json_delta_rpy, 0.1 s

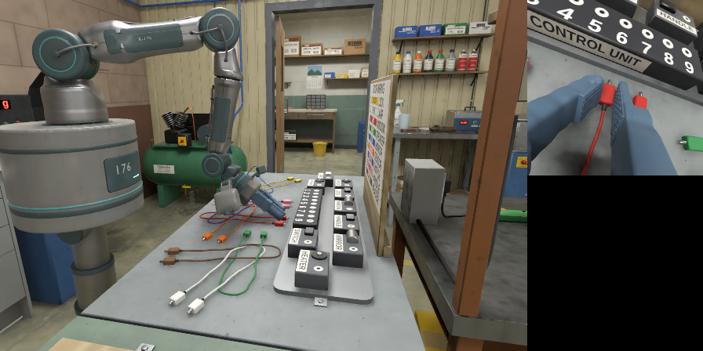R 578 132 879, 80 -4 -60, 2 -99 10, 16. Base. Camera 735 -749 1237, -22 94 -25, 97 22 -2

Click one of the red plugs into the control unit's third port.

{"arm": {"position": {"x": -0.6, "y": 1.8, "z": 13.3}, "rotation": {"roll": 1.7, "pitch": 1.5, "yaw": -1.2}, "grip": 0.10}}
